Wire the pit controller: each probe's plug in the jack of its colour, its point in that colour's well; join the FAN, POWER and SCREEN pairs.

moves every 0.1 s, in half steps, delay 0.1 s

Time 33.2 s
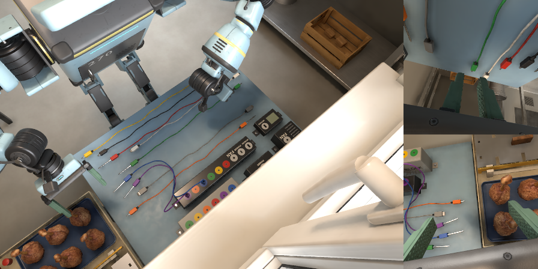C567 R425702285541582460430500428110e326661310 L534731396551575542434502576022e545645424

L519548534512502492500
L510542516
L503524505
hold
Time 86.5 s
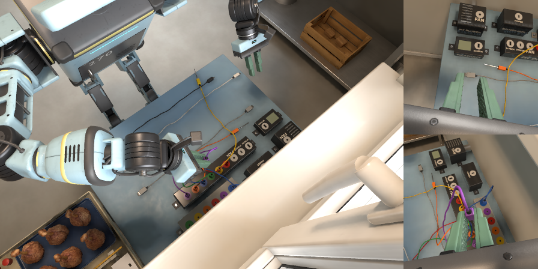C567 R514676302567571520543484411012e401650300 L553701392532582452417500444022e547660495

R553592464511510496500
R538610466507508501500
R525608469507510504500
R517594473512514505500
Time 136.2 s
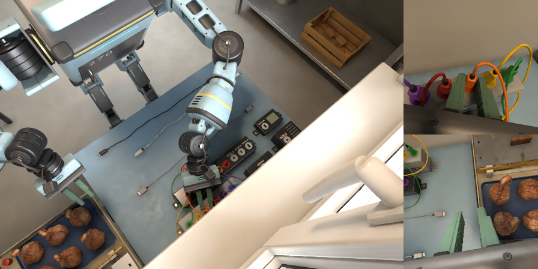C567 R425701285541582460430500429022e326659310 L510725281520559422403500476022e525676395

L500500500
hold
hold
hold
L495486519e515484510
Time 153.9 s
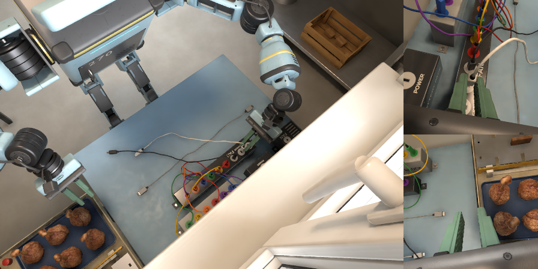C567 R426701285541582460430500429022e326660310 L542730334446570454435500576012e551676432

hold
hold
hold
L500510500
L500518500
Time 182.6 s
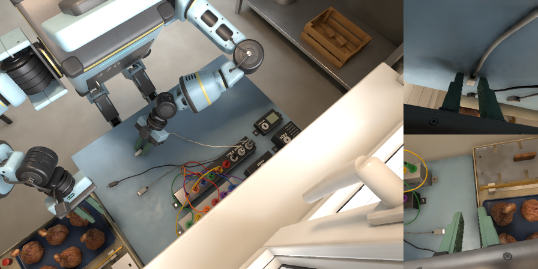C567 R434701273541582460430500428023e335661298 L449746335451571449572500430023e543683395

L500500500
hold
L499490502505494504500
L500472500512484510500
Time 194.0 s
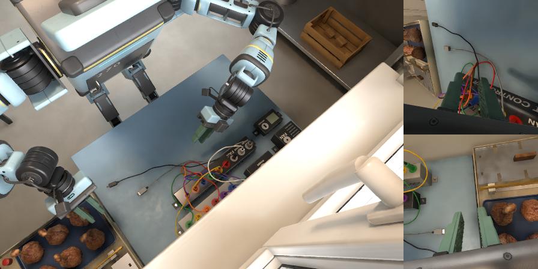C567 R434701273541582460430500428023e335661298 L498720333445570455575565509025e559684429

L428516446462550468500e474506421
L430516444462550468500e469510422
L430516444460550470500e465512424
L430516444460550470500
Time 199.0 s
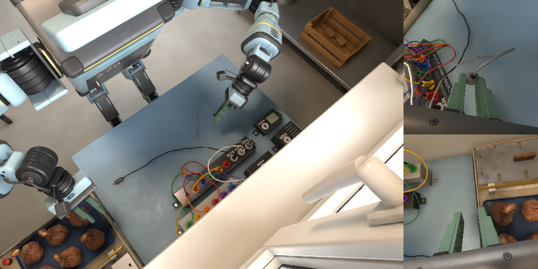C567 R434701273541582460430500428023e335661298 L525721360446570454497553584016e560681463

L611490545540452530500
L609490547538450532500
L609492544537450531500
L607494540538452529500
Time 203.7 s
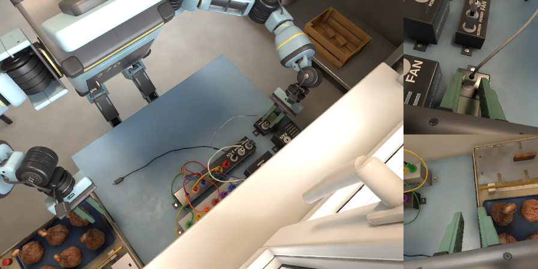C567 R434701273541582460430500428023e335661298 L568736361446571455436499576026e561684454

L513456537491508495500
L493454549485518490500
L462454562475532480500
L434456567465544473500
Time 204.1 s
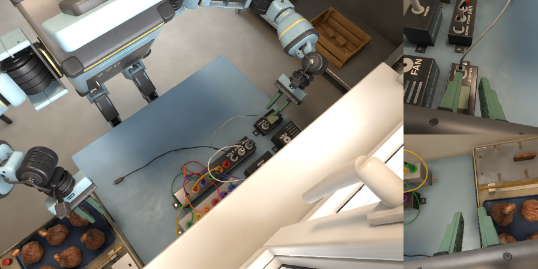C567 R435701273541582460430500428023e335661298 L567726372446571454447514584026e560680466

L415464552460550470500
L406474523459552468500
L399490487460554470500
L395500457460552470500e505508481
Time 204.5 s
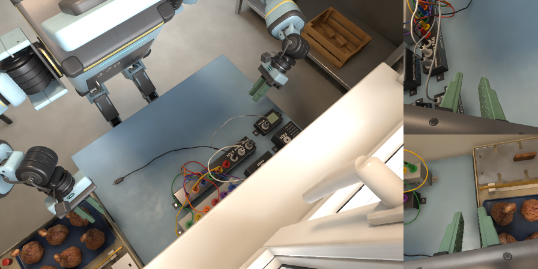C567 R434701273541582460430500428023e335661298 L544720376445570454495552585026e557677477

L394506443460552470500e512514461
L395508439460550470500
L393508437462550471500
L393508437462550471500
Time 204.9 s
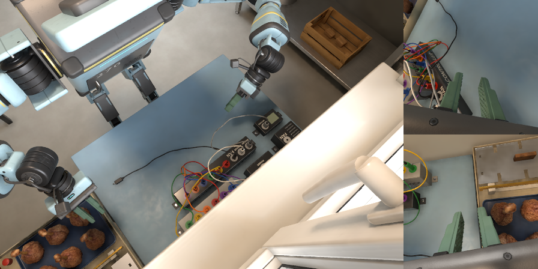C567 R434701273541582460430500428023e335661298 L523721364444569455534569564026e560682466

L396510437460550470500
L396510437459548471500e502528410
L395508439462548471500
L396506437462550471497
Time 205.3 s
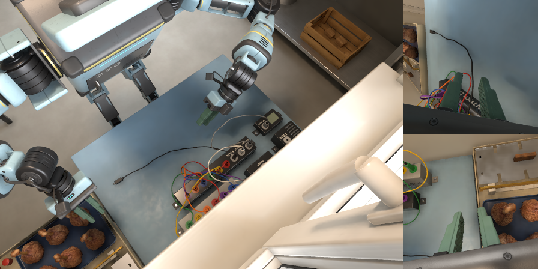C567 R435701273541582460430500428023e335661298 L500723350443569456568570523026e560689446

L395508436460550470500
L396510437460548470500
L396508437460548470500e466512391
L396508437462550471500e459504390
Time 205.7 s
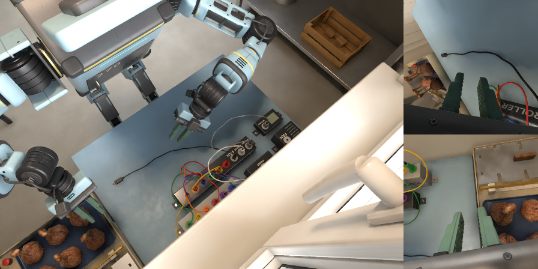C567 R434701273541582460430500428023e335661298 L477725336443570457582552475023e555694421

L396508437460550470500e450502391
L398510438460548470500e441500396
L401512438460548470500e436494402
L405516442463546472500e432494413
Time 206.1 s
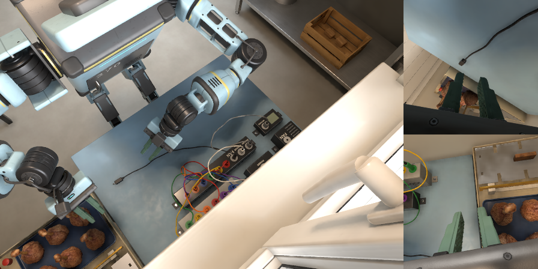C567 R434701273541582460430500428023e335661298 L454727322443570458572519434023e542693398

L425532453473536480500e440504437
L448546465482522487500
L473550480491510495500
L488544490497502497500
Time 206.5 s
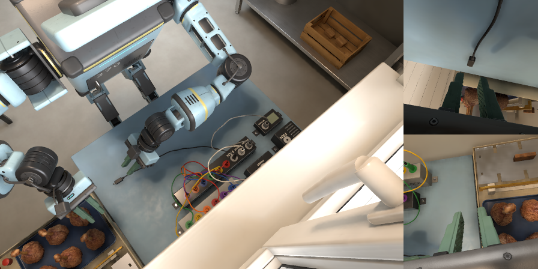C567 R434701273541582460430500428023e335661298 L441736314443571459559500419023e531696388

L495526496
L498508499
hold
hold
hold
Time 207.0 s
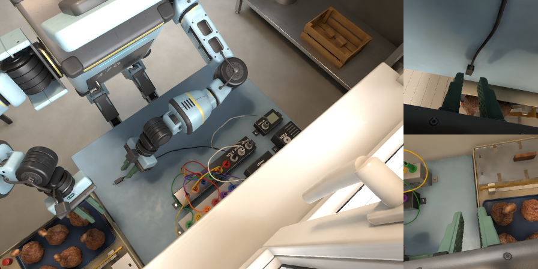C567 R434701273541582460430500428023e335661298 L440739313443571458559500419023e530698388

hold
L488508493
L476518485
L473524483500502500500
L476524482
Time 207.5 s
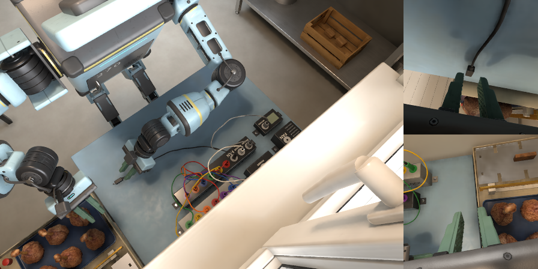C567 R434701273541582460430500428023e335661298 L436742311443571459559500419023e526700385

L480522486
L486518491
L493510496
L498504499
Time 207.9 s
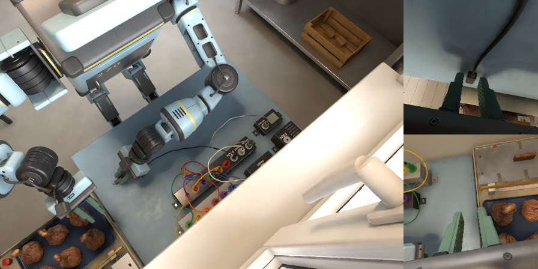C567 R434701273541582460430500428023e335661298 L433746308443571459558500419023e522702384

hold
hold
hold
L500500500500500500477
hold
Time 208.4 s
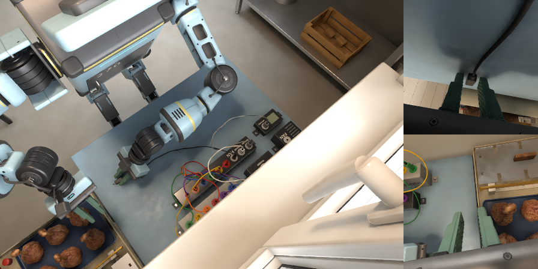C567 R434701273541582460430500428023e335661298 L433746308443571459558500419020e522702384

hold
hold
L500488500503496505500
L500464500511486512500
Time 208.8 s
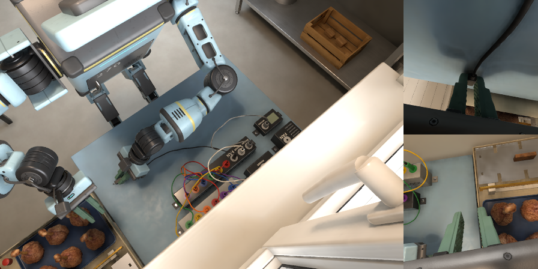C567 R434701273541582460430500428023e335661298 L433745308442570459559501419012e522702384

L505442504517474520500
L514430512524464528500
L531432526532456534500
L552446541535450537500e556512552
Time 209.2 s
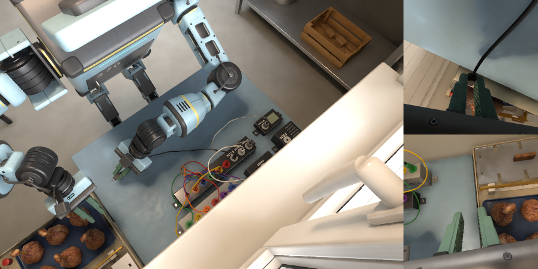C567 R434701273541582460430500428023e335661298 L437731311440566456575528440012e527702388

L569464558535448539500e565524575
L583480569535450539500e567534597
L591488575535450539500e563534612
L592492577535450539500e555528618
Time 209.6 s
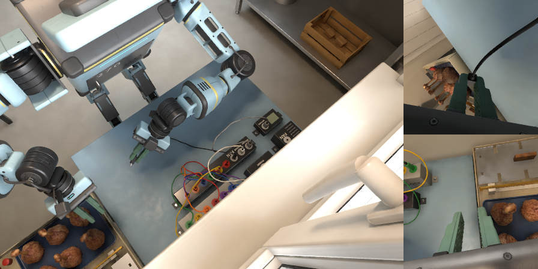C567 R435701273541582460430500428023e335661298 L457725328440560447575565488012e542708408

L594492575538448539500e548518623
L596492572538448539500e543506624
L597490568535448539500e537494624
L601490563536448541500e531480625
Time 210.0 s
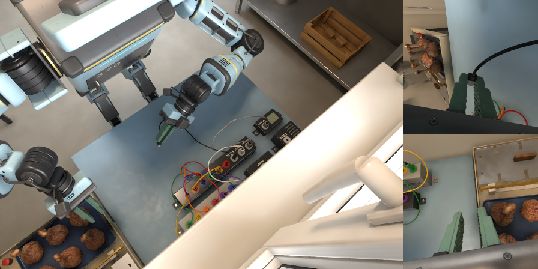C567 R434701273541582460430500428023e335661298 L478723344444557440548581533012e551709436

L605486559536448541500e525466620
L609486554535450539500e520456613
L611484548535450539500e514448602
L613480542535448539500e508442590
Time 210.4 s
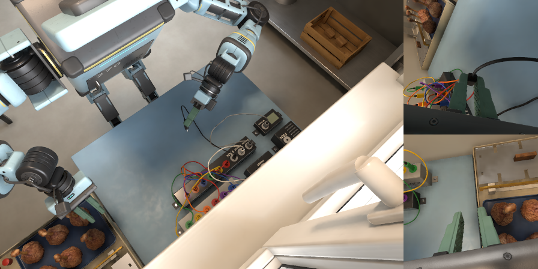C567 R434701273541582460430500428023e335661298 L503720355451558435503576565012e555700461

L616480536536448538500e504442576
L617480535536450538500e500444565
L617480532535450539500
L617480532533450538500
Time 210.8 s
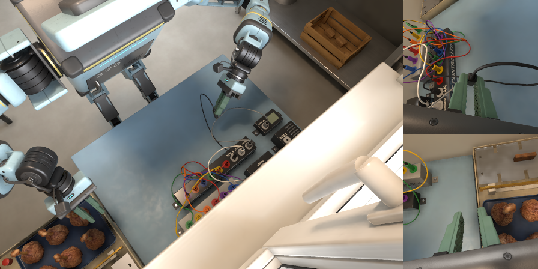C567 R434701273541582460430500428023e335661298 L525716362458562434461554575012e555688476

L617480535535450537500
L617480535536448538500
L614484525535448539500
L609490510533450538500
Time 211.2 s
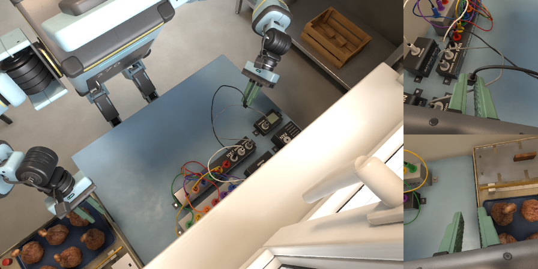C567 R434701273541582460430500428023e335661298 L551712370464567435423518561012e555681481

L602502483525462529500
L596516450513482513500
L585526425
L573532412
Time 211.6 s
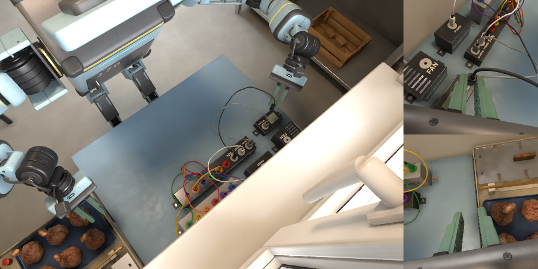C567 R435701273541582460430500428023e335661298 L572714361465570438412499548012e559687465

L559534416
L546534432
L534534450
L522532467
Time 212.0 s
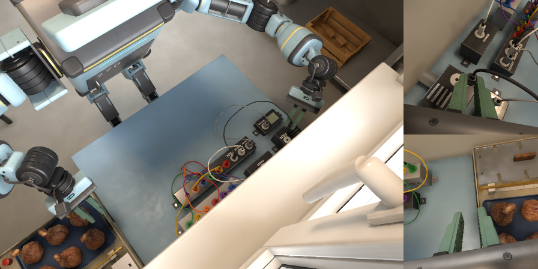C567 R434701273541582460430500428023e335661298 L583721347465570438412499548012e560691445

L512524479
L505514491
hold
L500502500
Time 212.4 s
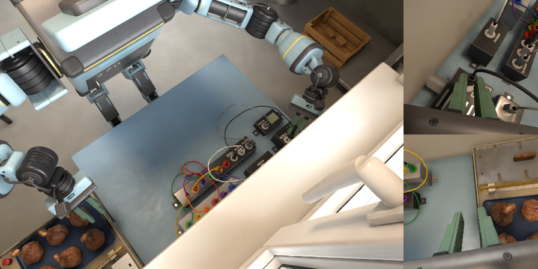C567 R434701273541582460430500428023e335661298 L585725344466570438412500548012e559692442

hold
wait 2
L497508497
L495518496
L497520497
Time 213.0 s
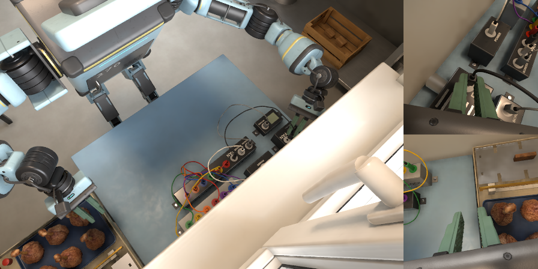C567 R434701273541582460430500428023e335661298 L584727344466570438412500548012e559693442

L500514500
L500516500
L498524499
L498532499
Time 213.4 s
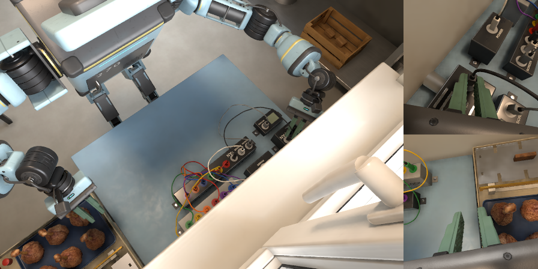C567 R434701273541582460430500428023e335661298 L584729344466570437412500548012e559694442

L500538500
L500536500
L498530499
L498524499
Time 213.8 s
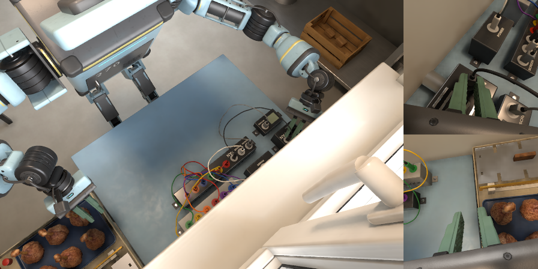C567 R434701273541582460430500428023e335661298 L584730344465569436412500548012e558695441

L498514499
L498506499
L498498499
L498496499
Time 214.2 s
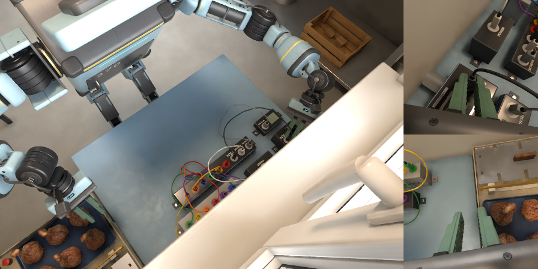C567 R434701273541582460430500428023e335661298 L584730344466570438412500548012e558694441

hold
hold
L500496500500500500510
hold
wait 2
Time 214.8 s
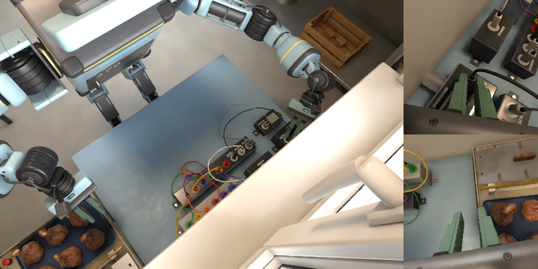C567 R435701273541582460430500428023e335661298 L584730343466571438412500548016e559694441

hold
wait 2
L500502500
hold
hold
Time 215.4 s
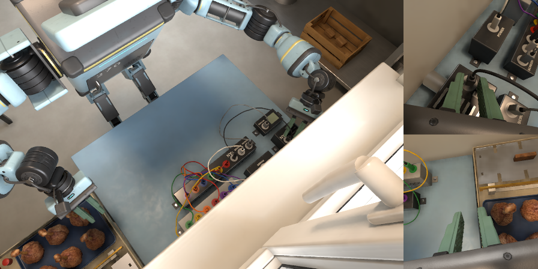C567 R434701273541582460430500428023e335661298 L584730343466571438412500548022e559694441

L506484515
L512468533
L501462552
L478466567
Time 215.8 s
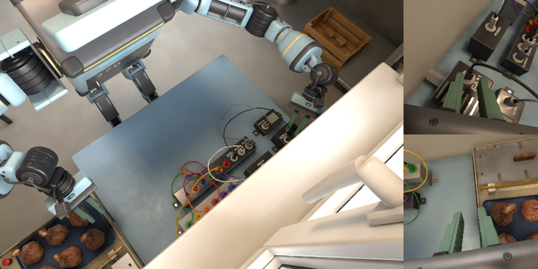C567 R435701273541582460430500428023e335661298 L584723352466571438412500548022e560692448

L448468579500508500500
L422466581500518500500e495472597
L408466579499524502500
L402464577500526503500
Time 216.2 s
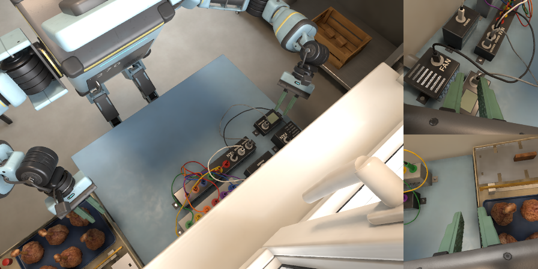C567 R434701273541582460430500428023e335661298 L570717367460571441417501556022e558686469

L397462571502526501500
L395460561500526500500
L398462548500524500500
L408466535500520503500
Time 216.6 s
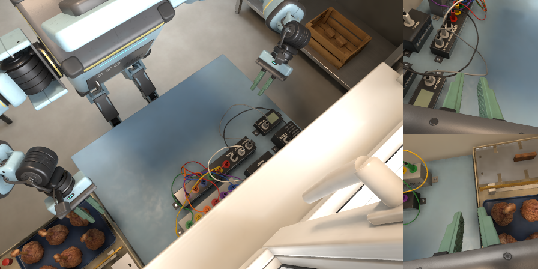C567 R434701273541582460430500428023e335661298 L548709380451571450429501570022e555679482

L428474524500516503500
L452480514502512501500
L475488508
hold
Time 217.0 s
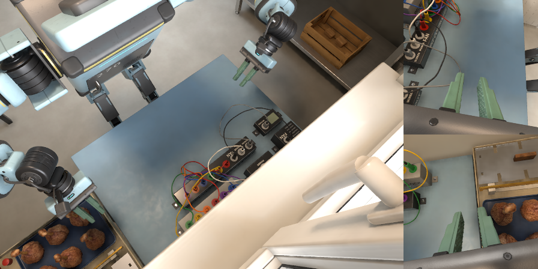C567 R434701273541582460430500428023e335661298 L536704384446571454435500576022e554676485

hold
hold
hold
hold
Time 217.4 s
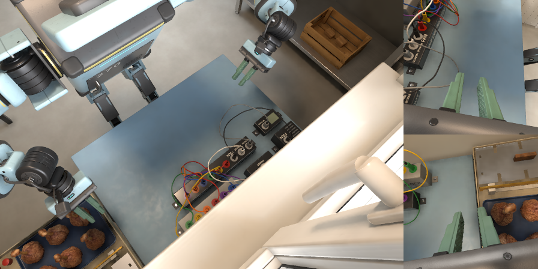C567 R434701273541582460430500428023e335661298 L536704384446571454435500576022e554676485

hold
hold
hold
hold
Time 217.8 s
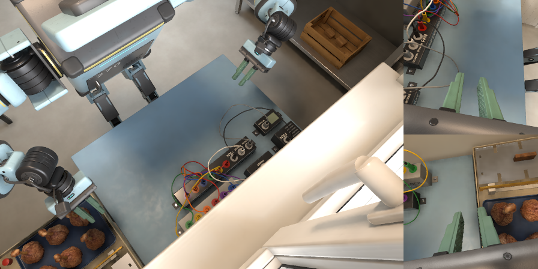C567 R434701273541582460430500428023e335661298 L536704384446571455435500576022e554676485

done
